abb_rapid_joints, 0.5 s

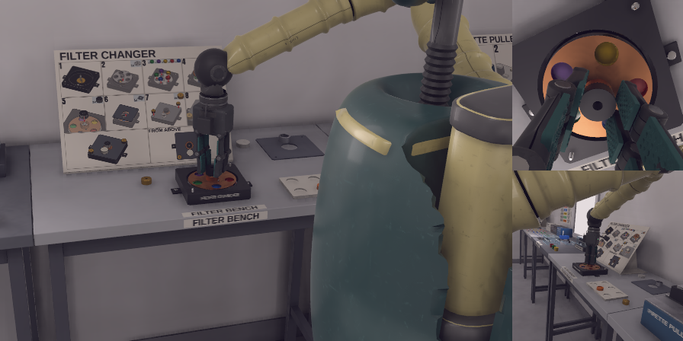R joints 120 21 59 109 113 65 130, 655 36 60, 0 0 -100, -82 -57 0, 29. Torso joints 480. Base. Camera -641 756 717, 76 -50 -41, -53 -85 4
MoveAbsJ [120.3,21.2,59.2,109.0,113.0,65.0,129.8], vmax, fine, tool0;
g_MoveTo 29.1;
Set_torso [480.5];
Set_base [0.0,0.0,0.0];

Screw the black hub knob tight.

MoveAbsJ [116.7,22.9,63.6,108.9,109.8,68.9,93.8], vmax, fine, tool0;
g_MoveTo 39.3;
